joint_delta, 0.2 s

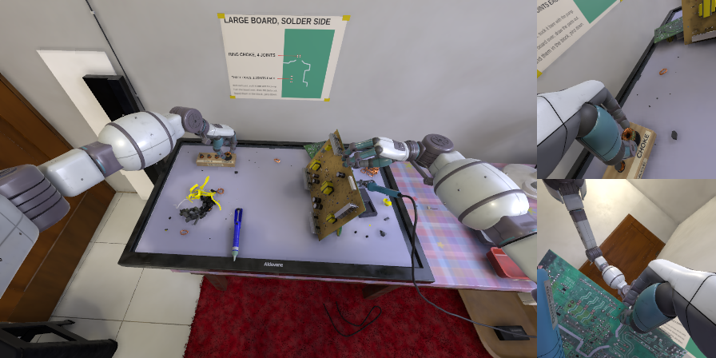R joints 60 48 -31 77 144 -79 -99, 697 -261 806, 8 80 -60, -6 60 80, 0, tips 21 51 152, 29 68 153, 6 70 153. L joints 92 36 -74 68 80 -43 -18, 898 179 659, 0 -1 -100, -73 69 0, 13, tips 22 -34 153, 24 -80 155, 8 -56 78. Torso joints 372. Base. Head 0 52. Camera 231 0 1315, 62 0 -78, 0 -100 0

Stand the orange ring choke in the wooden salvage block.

R499499502499503498498500t501522491i500481491m500489493 L500501500502499500502487t501488497i501511497m500500500 B500500500
